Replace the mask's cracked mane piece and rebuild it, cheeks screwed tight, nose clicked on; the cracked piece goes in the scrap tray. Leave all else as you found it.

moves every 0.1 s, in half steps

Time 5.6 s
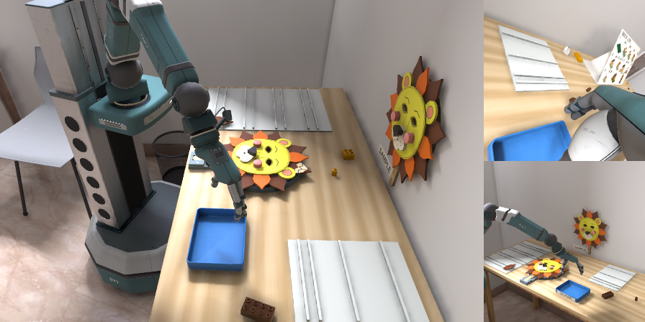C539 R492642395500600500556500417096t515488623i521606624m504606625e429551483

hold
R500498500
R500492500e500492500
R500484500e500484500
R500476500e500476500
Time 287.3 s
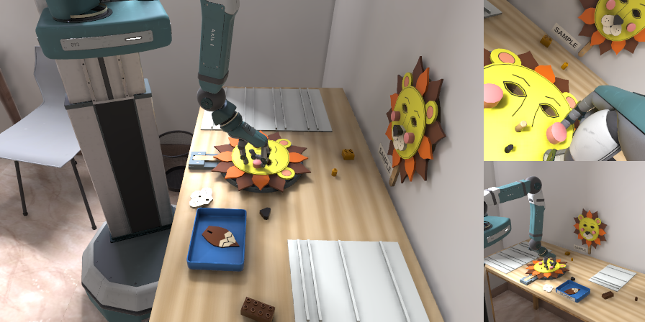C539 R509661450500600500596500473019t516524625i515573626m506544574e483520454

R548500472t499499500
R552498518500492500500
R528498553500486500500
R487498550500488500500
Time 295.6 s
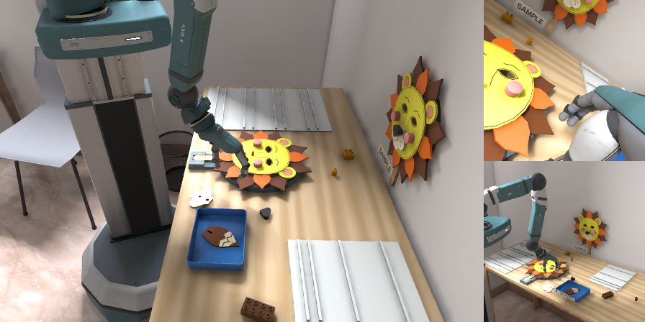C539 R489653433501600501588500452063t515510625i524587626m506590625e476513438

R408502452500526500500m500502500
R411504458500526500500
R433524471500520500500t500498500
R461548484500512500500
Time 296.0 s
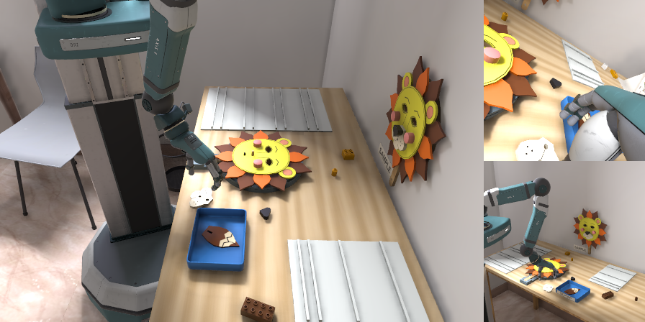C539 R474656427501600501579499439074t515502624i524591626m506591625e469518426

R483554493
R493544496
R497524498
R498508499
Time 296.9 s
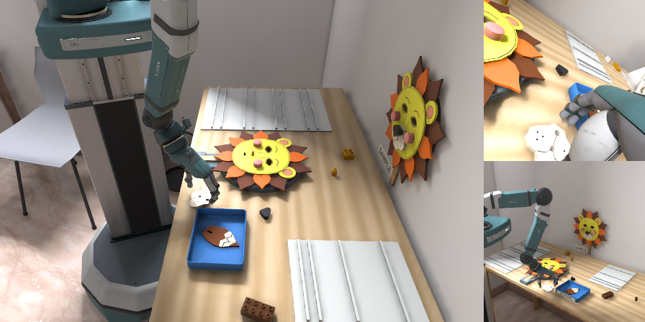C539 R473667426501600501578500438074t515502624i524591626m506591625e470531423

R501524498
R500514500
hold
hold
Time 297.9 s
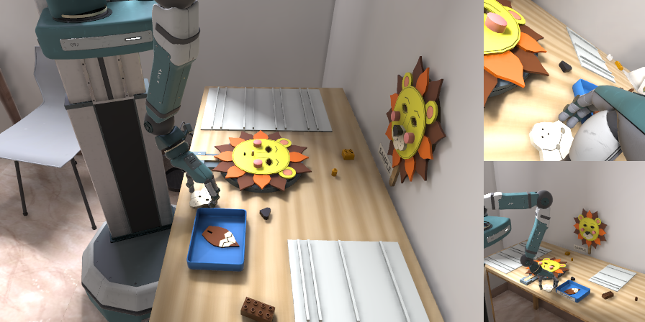C539 R473670425501600500578499438065t515505624i524585625m506586625e470534423

Rt500505500i500495500m500495500
Rt500506500i500495500m500495500
Rt500501500i500495500m500500501
Rt500502500i500499500m501500500
Rt500507500i500499500m500498500
Rt501511500i499497500m500496500
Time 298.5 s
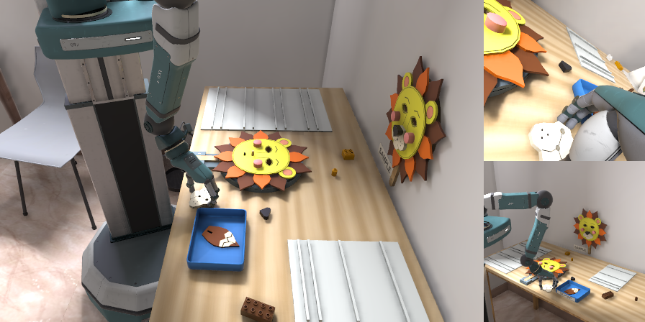C539 R473670425501600500578499438059t515508624i524580626m506583625e470534423

R499504502500500500500t501511500
R499506502498500499500t501511500i499495500m500495500
R497506501497500498500i500495499m500495499
hold
hold
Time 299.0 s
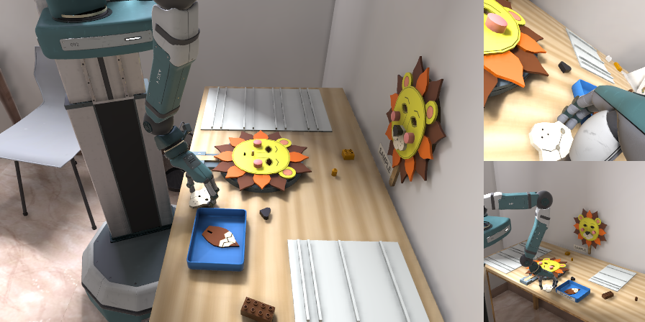C539 R473670425502600500579498438057t515508624i524580625m506582625e470534423

R500504500
R500498500
R499486502
R499472502
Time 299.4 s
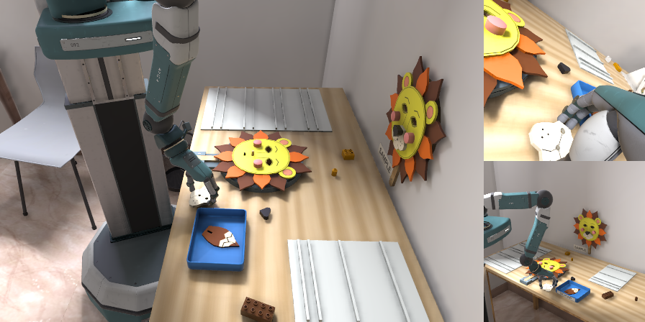C539 R473668426502600499579498438057t515508624i524580625m506582625e470533423

R500462500
R500466500500500500500
hold
R500496500
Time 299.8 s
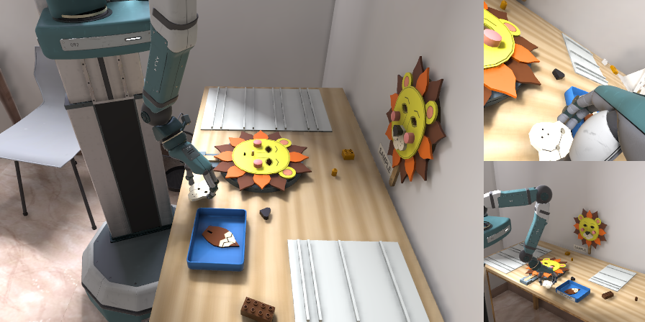C539 R473663426502600499579498438057t515509624i524580625m506582625e469527423

hold
hold
R500474500
R507452504500498500500
R527450522500490500500
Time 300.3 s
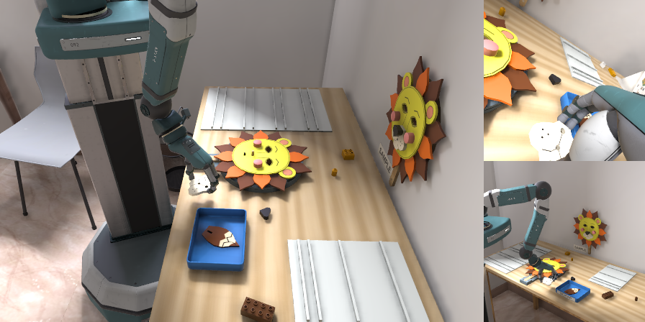C539 R474656426502600499579498439057t515509624i524580625m506582625e469522424

R548466541500480500500t499511500
R566482558502474501500
R573494569502470501500
R574498577502468501500
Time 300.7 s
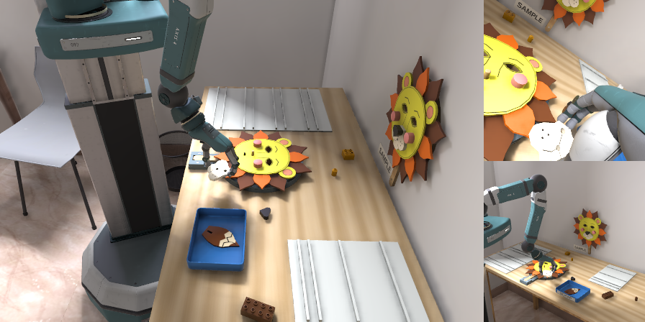C539 R487653438502600500590498456057t514509625i524580625m506582625e475515437

R568500583500468500500
R563500587500470500500
R557500590502470501500
R546498584502474501500
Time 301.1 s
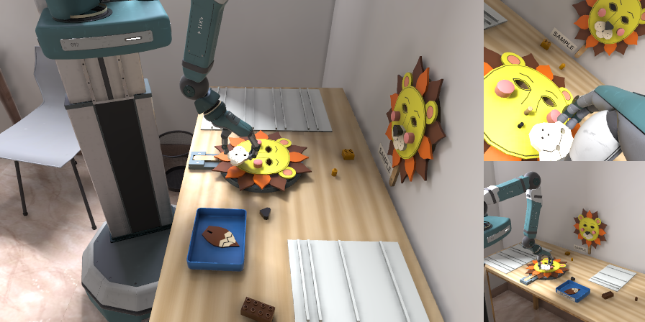C539 R499653455501600500597499476057t514509625i524580625m506582625e482513454

R536500574500478500500t501510499
R525508553500484500500
R516516537500490500500
hold
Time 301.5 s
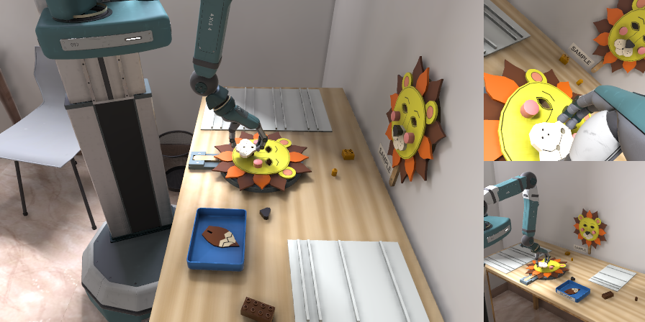C539 R504655465500600500599500486057t515509624i524580625m506582625e484514463

R502504508
R499500502
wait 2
R499502502502500501500
R499506502502502501500
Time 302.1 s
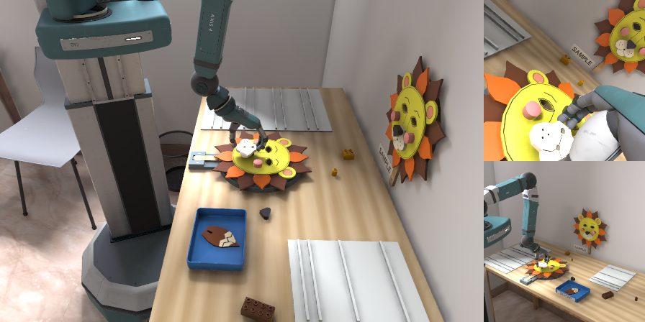C539 R504655466500600501599500486057t515509624i524580625m506582625e484515464

R502508501
R502510501
R500510500
R500510500
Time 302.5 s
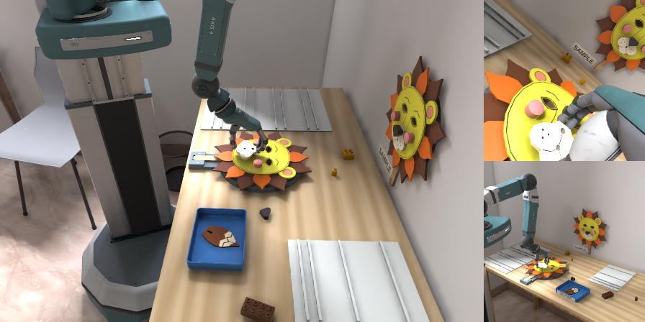C539 R504657466500600502599500485057t515509624i524580625m506582625e485517464

R500508500
R500510500t502510500
R498510499
R498510499
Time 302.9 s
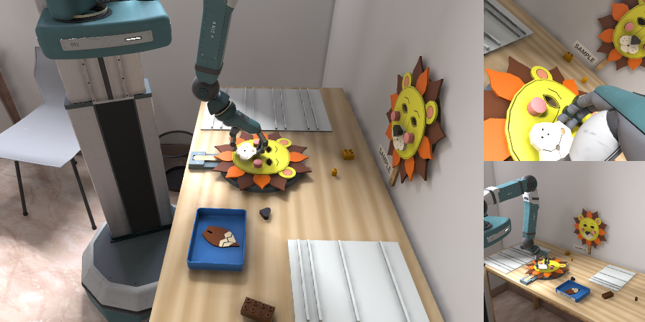C539 R504659466500600502599500485057t515509624i524580625m506582625e485519464

R500508500
R500508500
hold
R500502500
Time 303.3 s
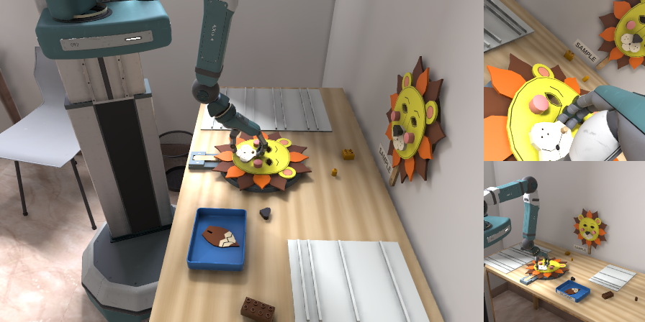C539 R504661466500600501599500485057t516509624i524580625m506582625e485521464

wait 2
Rt500508500i500497500m500496500
Rt500503500i500499500m500499500
Rt500499500i500501500m500501500
Rt500497500i500503500m500503500
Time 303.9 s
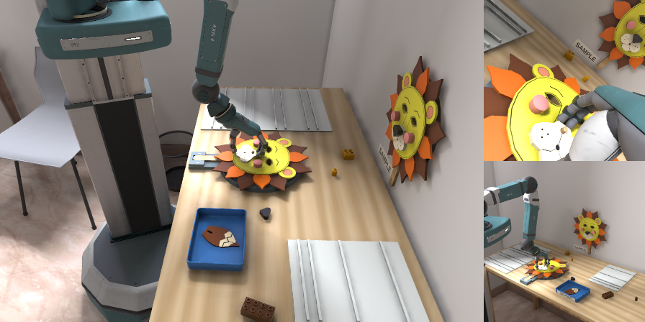C539 R504661466500600501599500485060t516507624i524581625m506583625e485521464

Rt500495500i500505500m500505500
Rt500492500i500510500m500509500
Rt500496500m500509500
Rm500508500
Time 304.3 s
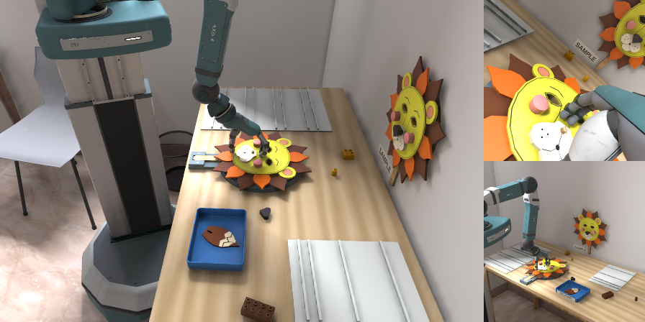C539 R504661466500600501599500485075t516501625i524591625m506592625e485521464

hold
R500490500t499501500m500501500
R500480500
R500470500m500497500
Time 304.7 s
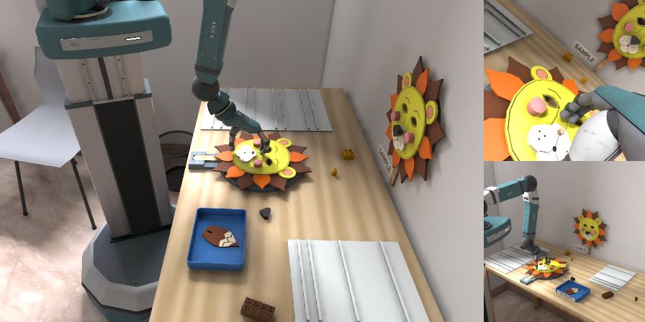C539 R504658466500600501599500485076t515502625i524591625m506594625e485519464

R500466500
R497478501
R500492500
Rm500499500
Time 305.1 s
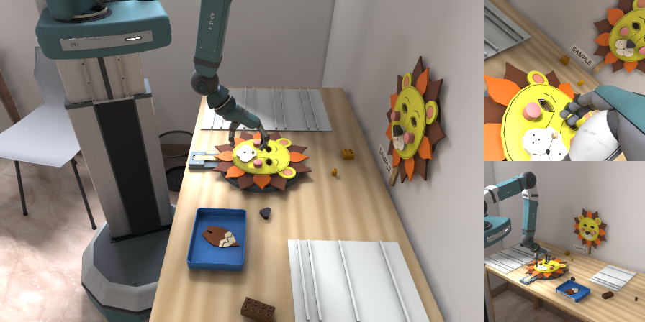C539 R504655466500600501599500485075t515502625i524592625m506592625e484514464

hold
hold
Rt500499500i498502500m500494499
Rt500494500i496507500m499474491
Rt500489499i493511499m499460473
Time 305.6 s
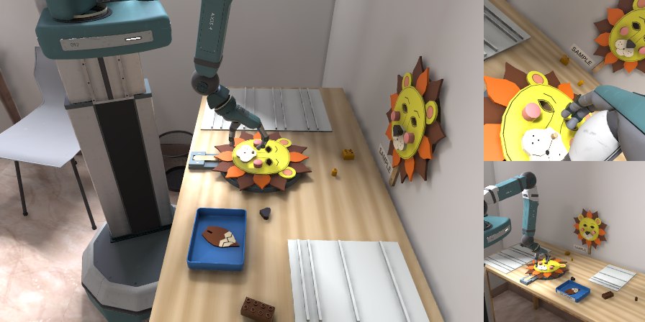C539 R504655466500600501599500485073t515500625i522594625m506582623e484514464

Rt500488499i493511499m500462457
Rt500491499i497507499m498478462
Rm501492477
Ri498501500m501498491
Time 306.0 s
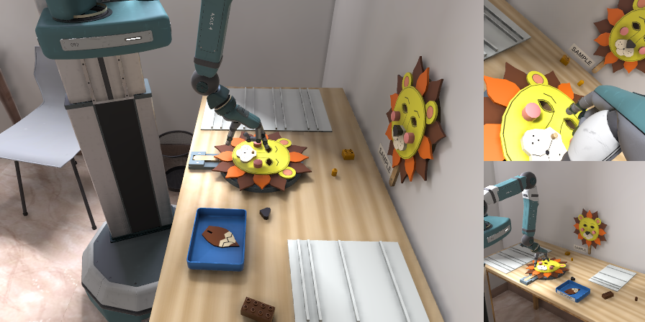C539 R504655466500600501599500485072t515488623i517606624m506544577e484514464

Rm501499496
R499498497500502500500t500510502i498495502
R505492487503508499500t500517501i499487501m500500499
R511488472505514499500t500516501
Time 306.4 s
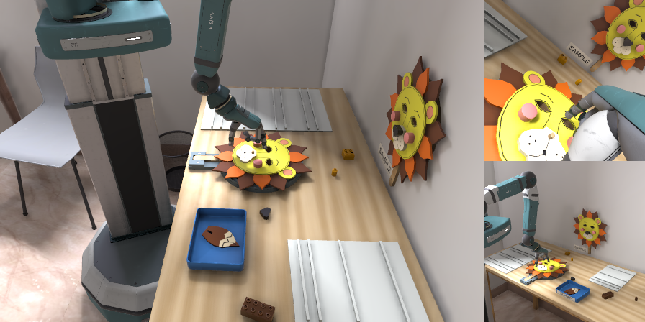C539 R505654464501600503598500482054t515500624i515595626m506543574e484514464

R520490454508522498500t500512500i500488500
R521496438509530496500t500513500i500489500
R523500428510534494500t500512500i500488500
R521500422510534494500t500506500i500489500
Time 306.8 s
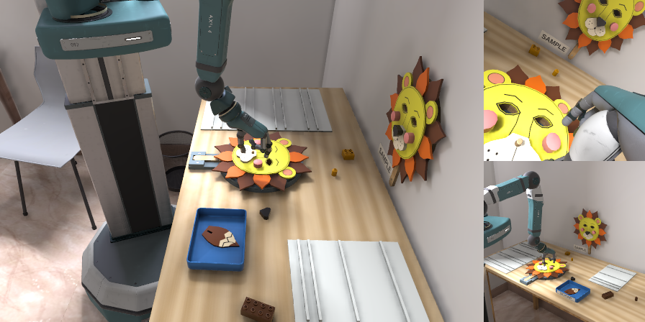C539 R510653452505599509592499462033t515514624i515581625m506543574e482513455

R519500419511536493500t500503500i500495500
R515500417511536493500t500502500i500497500
R513500413511536493500t500498500
R509500411509534492500t501510499i501487498m500500499
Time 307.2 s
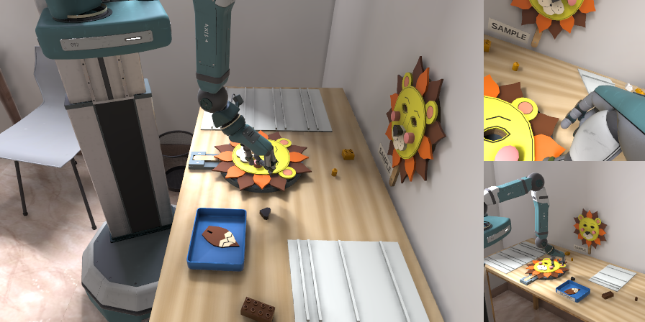C539 R514653435513598516579499439030t515515624i515577625m506543574e479514445

R505500411509534492500t500501500i500498500m501500500
R501500409509536492500t501514498i501488498m500500498
R497500408509536492500t500497501i500506501m500500501
R493506411508532491500t500496500
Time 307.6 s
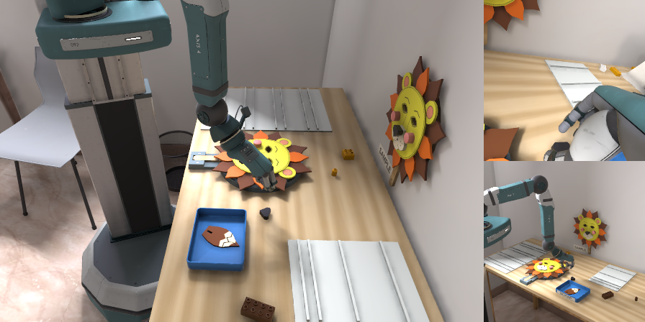C539 R515653417523595518562500421020t516522624i516571625m506543574e474516434

R494528430507526492500i499508501m500500501
R495548453503516495500
R495554476501508498500t500499500
R496546491
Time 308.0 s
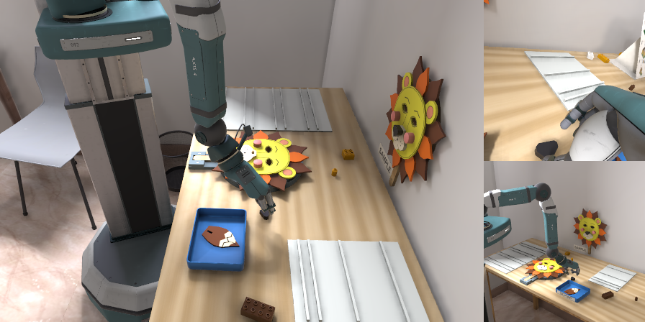C539 R515662409528594518553501415028t515517624i515576626m506543574e473525428

R497528498
hold
hold
R500500500
R500502500
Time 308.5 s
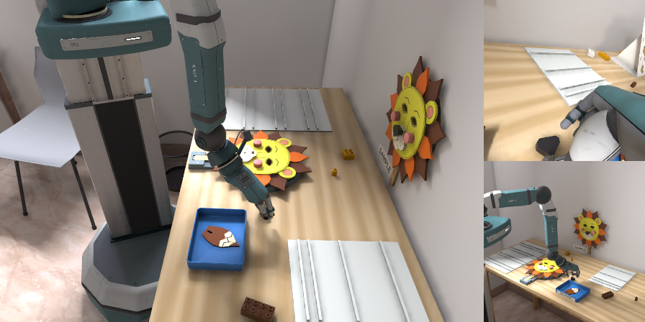C539 R514665409528594518553500415028t515517624i515576626m506543574e473528428

R503512499499498502500
R504522500498494503500
R504524500
R503520499
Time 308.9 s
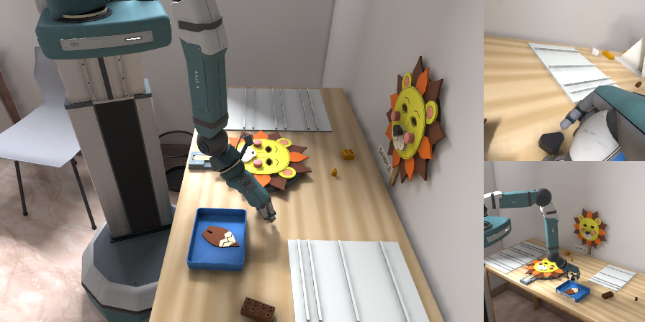C539 R515669409526595518555500417028t515517624i515576626m506543574e473532428

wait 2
R498500499
hold
Rt500505500i500495500
hold
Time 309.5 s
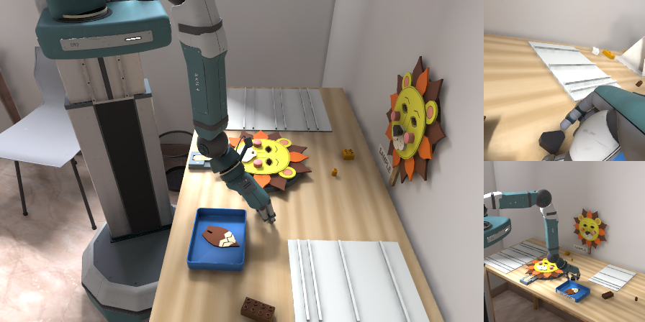C539 R515669409526595518555500417025t515519624i515574626m506543574e473533428

Rt500505500i500494500
Rt500504500i500494500
Rt500504500i500494500
Ri500494500
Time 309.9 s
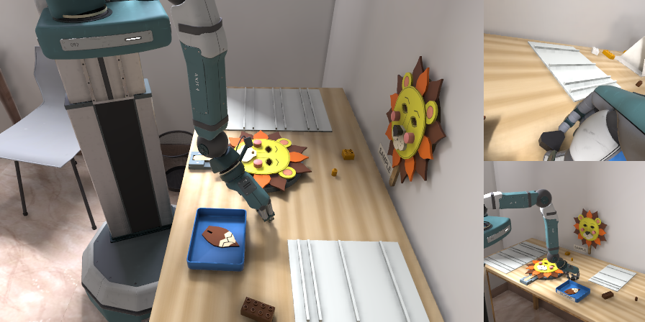C539 R515669409526595518555500417016t515524624i515568626m506543574e473533428

Rt500504500i500494500
Rt499504500i500493500
Rt500503499i501495498
Rt501509498i502490497m500500497
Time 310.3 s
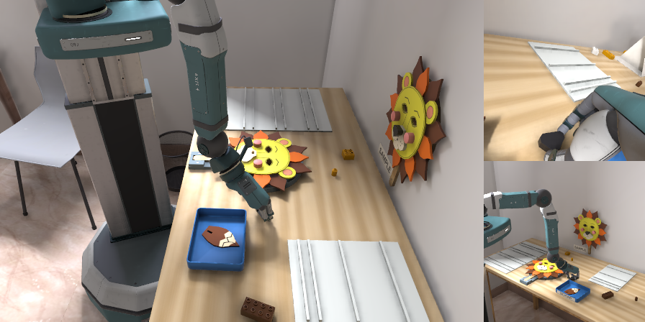C539 R515669409526595518555500417015t515525625i515565626m506543574e473533428

Rt502515496i503485495
Rt501511497i501490497m500500497
Rt501507499i500495499m500500497
R500492500m500500497
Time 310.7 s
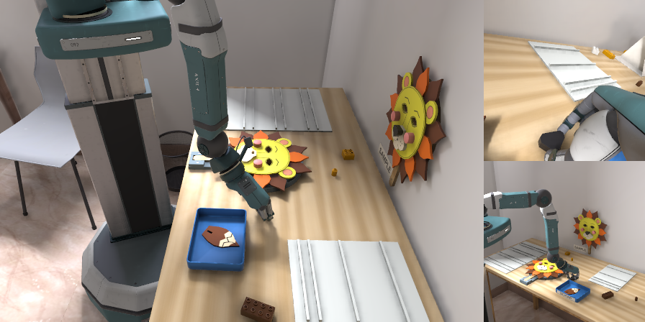C539 R515669409526595518555500417014t515525624i515565626m506544570e473533428

R500482500m500500497
R500474500i501493498m500500497
R500472500
R500482500m500500497
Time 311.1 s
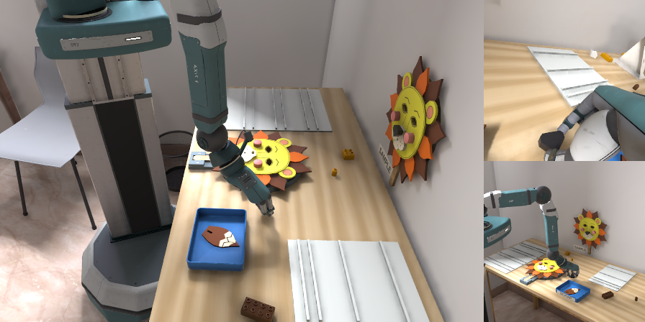C539 R515664409526595518555500417014t515525624i516565625m507544567e473529428

R500492500
hold
Rm500501498
R500496500
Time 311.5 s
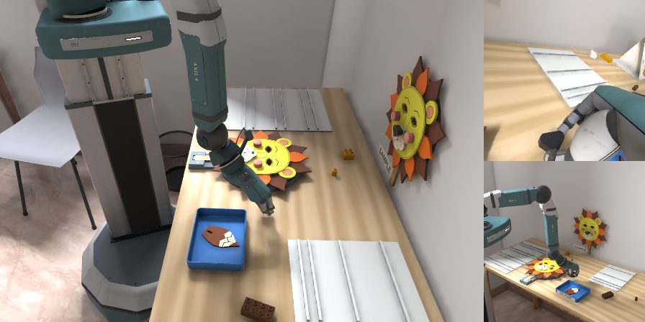C539 R515664409526595518555500417014t515525624i516565625m507544564e473528428

R500474500
R501450507500498500500
R503446536500494500500
R505456567501488498500
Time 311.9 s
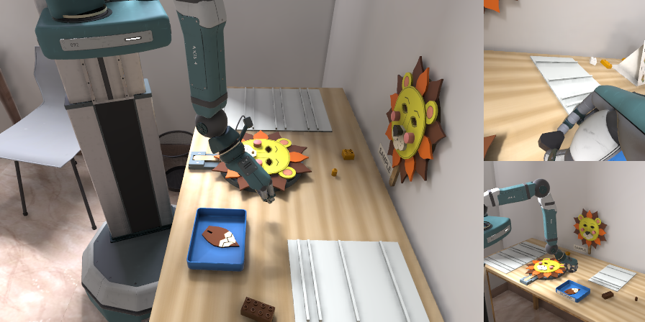C539 R515655413526595519558500418015t515525624i516565625m507545563e473520430

R505476593501484498500
R503492608502482497500t501508498i500492498
R497500614504480498500t501507498i500494498
R493500613504480498500t501508498i501492498
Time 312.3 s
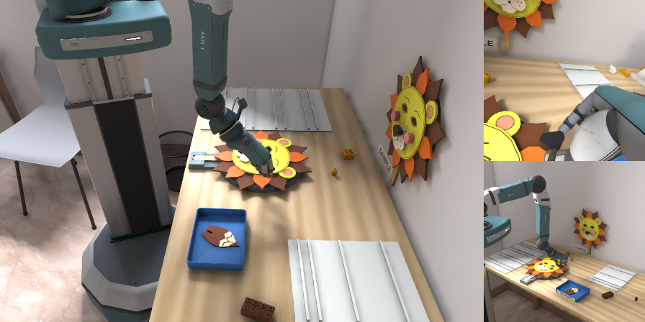C539 R515653435525594523568500427014t516525624i515565625m507545563e478517441

R486500614504480498500t501510498i501491498
R480500611504480498500t501508498i501492498
R478500600504482498500t501510498i502490498
R478502587504484498500t501511498i502489497
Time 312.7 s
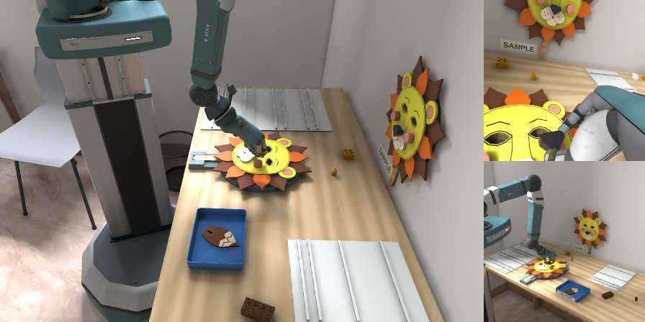C539 R511653456523593528577500436014t516526624i515565626m507545563e482517453

R483512562503488499500t501509498i502490497m500501499
R490520538502492501500t501506499i501493498
R496516519
R499506506i500494499m500500501
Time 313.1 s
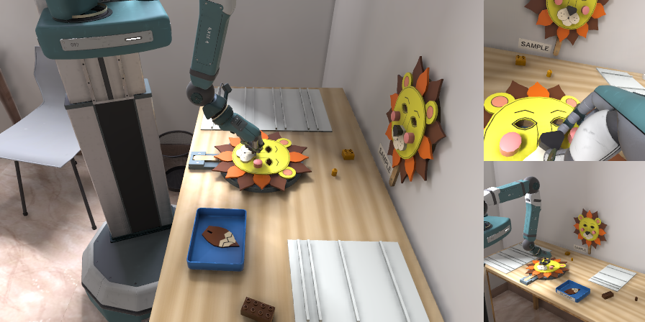C539 R509656463522593530580500440015t516525624i516565625m507546562e484521459

R499502502501500498500
hold
hold
R498504499501502494500
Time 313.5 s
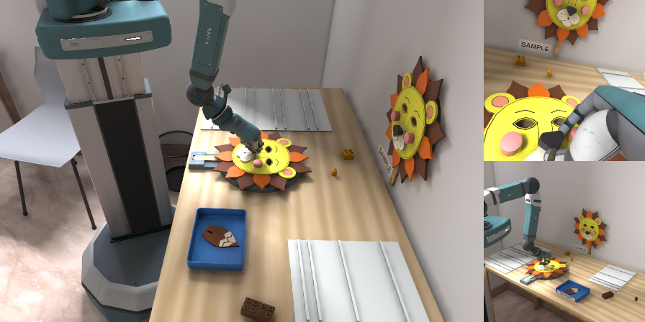C539 R509656463523593530580500440015t516525624i515565626m507545563e485521459

R497506498500502488500
R497506498
R498506499
R500504500
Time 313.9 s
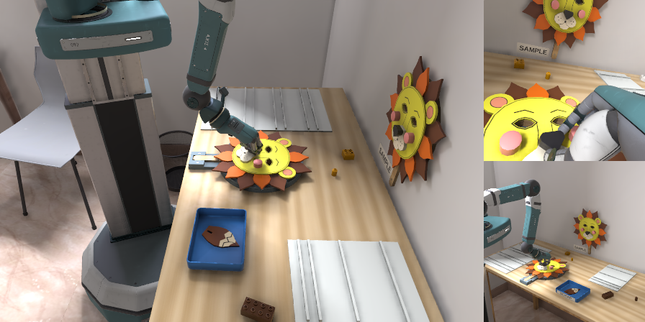C539 R508657463527592529579496439015t516525624i515565626m507545563e485525459

R500504500
R500504500
R500506500t499506499i501493498
hold
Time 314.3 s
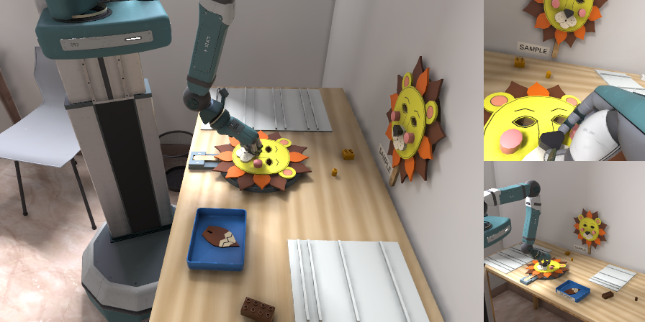C539 R508658463527592529579496439015t516525624i515565626m507545563e485526459

hold
hold
R499502497
hold
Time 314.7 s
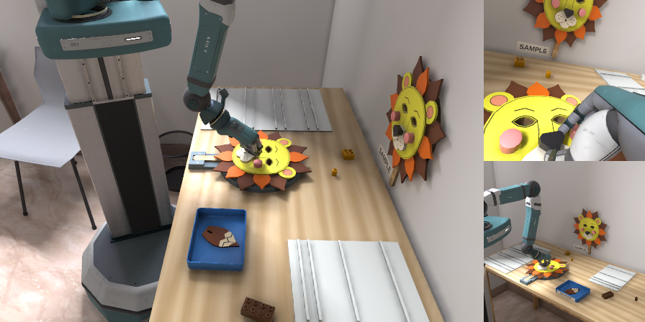C539 R508659462527592529579496439015t515525624i515565625m507545563e485526459

hold
R498502499t500508498
Rt500509498i501492498
Rt501511497i502490497
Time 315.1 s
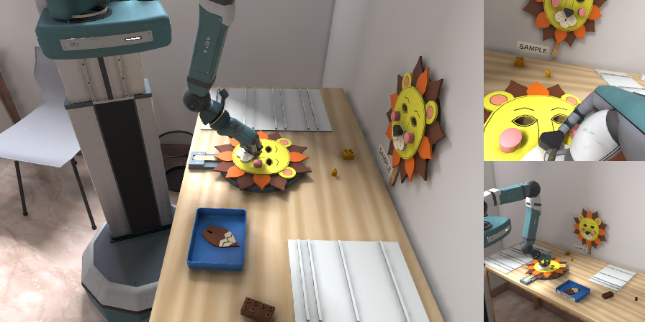C539 R508659462527592529579496439014t516525624i515565625m507545563e485526459

Rt500508498i501492498
Rt500503499i500497499
Rt500499500i500501500
Rt500497500i500503500
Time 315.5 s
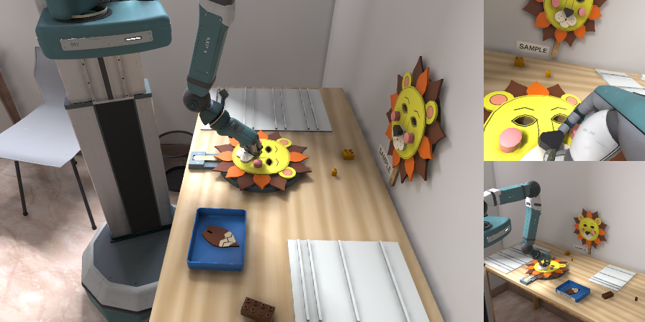C539 R508659462527592529579496439016t516524624i515566625m507545563e485526459

Rt499495500i500505500
Rt499491500i500510500m500499505
Rt499491500i500508500m500500506
Rt499492500m500500506
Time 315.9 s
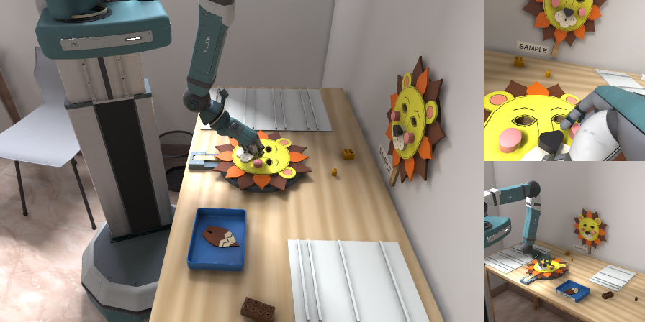C539 R508659462527592529579496439028t516517624i515575625m507545568e485526459

R500500500t499494500i500501500m500500505
R500492500m500499504
R500484500t499497501m500499504
R501476498t499503501
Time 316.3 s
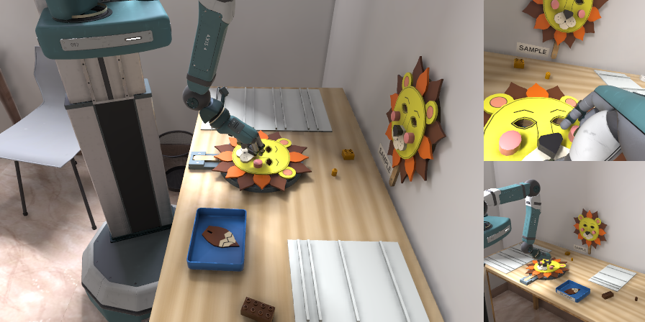C539 R508657462527592529579496439032t515512624i515576625m507544574e485525459

R500472500t500505500
R500480500t500505500
hold
Rt500502500
hold
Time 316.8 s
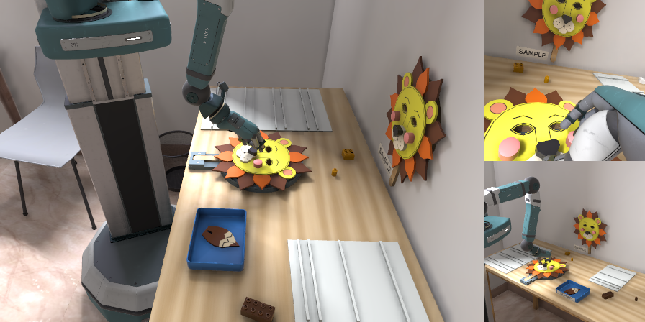C539 R508653462527592529579496439027t515517625i515576625m507544574e485521459

Rt500505500i500494500
R499500502495494501500t500512500i500488500
R501500503490486506500t500512500i500488500
R502500504483480509500t500512500i501488500
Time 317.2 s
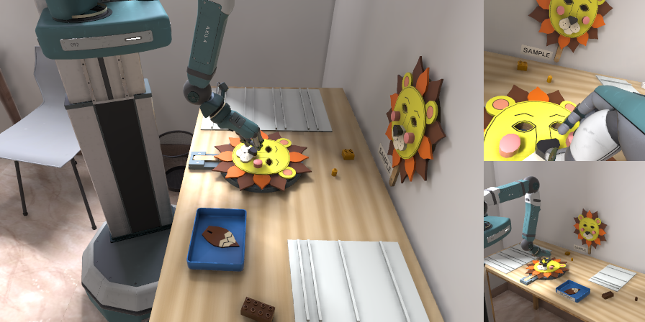C539 R508654463523594526583495444010t515529625i515564626m507544574e484520459

R503500506480476511500t500504500i500494500
R503500506480472511500t500504500i500495500
R505500507479470513500t501504499i501495499
R503502506479470513500t502518494i503482493m500500498
